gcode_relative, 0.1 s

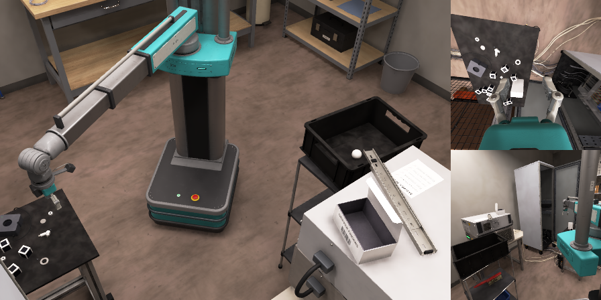R 928 -231 312, -1 1 -100, 56 83 0, 54. Camera 1704 475 1433, -70 -12 -70, -17 99 0

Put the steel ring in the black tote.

G91 G1 X11.2 Y-20.0 Z-0.1 A0.0 B0.1 C-2.2 S53.7
